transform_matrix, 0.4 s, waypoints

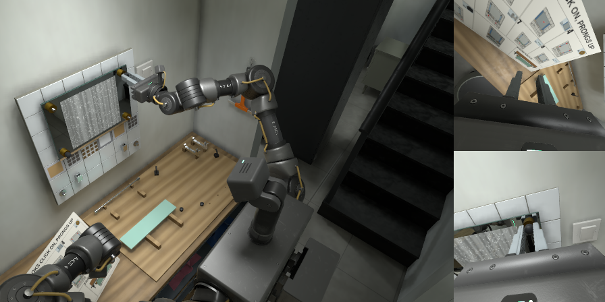R 703 -189 651, 100 -5 1, -5 -100 0, 17. L 467 238 267, 41 -11 -91, 61 -70 36, 30. Base. Camera -57 506 1315, 31 -64 -70, -84 -54 12
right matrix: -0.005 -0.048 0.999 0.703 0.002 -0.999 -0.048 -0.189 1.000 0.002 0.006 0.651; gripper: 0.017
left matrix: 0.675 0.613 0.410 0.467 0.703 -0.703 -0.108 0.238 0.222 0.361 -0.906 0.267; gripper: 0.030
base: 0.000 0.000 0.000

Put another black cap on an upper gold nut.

right matrix: -0.005 -0.048 0.999 0.714 0.002 -0.999 -0.048 -0.190 1.000 0.002 0.005 0.650; gripper: 0.008
left matrix: 0.675 0.613 0.409 0.466 0.703 -0.703 -0.108 0.238 0.221 0.361 -0.906 0.267
